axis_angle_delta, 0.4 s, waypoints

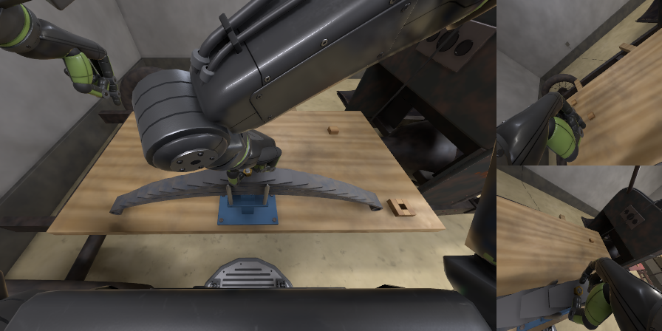R 299 2 182, -1 -1 -100, 78 -62 0, 14, tips 17 26 107, 17 67 109, 6 45 64, -10 42 57, -22 42 52. L 414 277 280, 0 0 -100, -100 -1 0, 0, tips 21 -44 80, 17 -48 124, 6 -44 74, -10 -40 66, -23 -38 60. Base. Head 0 52. Camera 96 3 467, 61 0 -79, 0 -100 0

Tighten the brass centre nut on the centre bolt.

right position: 0.0 0.0 0.1; rotation: 0.01 0.01 1.00 48.8; gripper: 1.3; thumb: 0.0 0.0 0.0; index: 0.0 0.0 -0.1; middle: 0.0 -0.1 0.9; ring: 0.0 0.0 0.6; little: 0.0 -0.2 0.6
left position: 0.0 -0.1 0.0; rotation: 0.89 0.44 -0.13 0.1; thumb: 0.0 0.0 0.0; index: 0.0 -0.1 0.0; middle: 0.0 0.0 0.1; ring: 0.0 0.0 0.0; little: 0.0 0.0 0.0
